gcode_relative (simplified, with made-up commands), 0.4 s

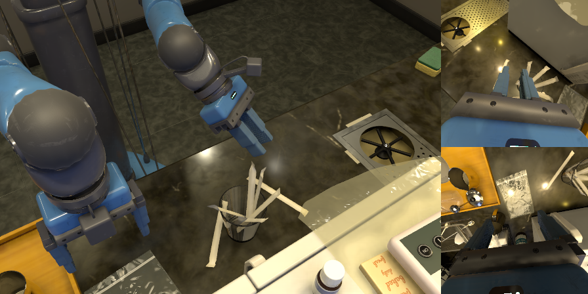R 628 -116 269, 0 0 -100, 0 100 0, 94. L 545 198 202, 58 37 -72, 55 -83 2, 26. Camera 930 -113 768, -56 33 -76, 51 86 0

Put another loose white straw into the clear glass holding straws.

T1 G91 G1 X-0.1 Y-0.1 Z0.0
T2 G91 G1 X-54.2 Y19.6 Z-58.9 A0.8 B0.2 C-11.4 S25.6
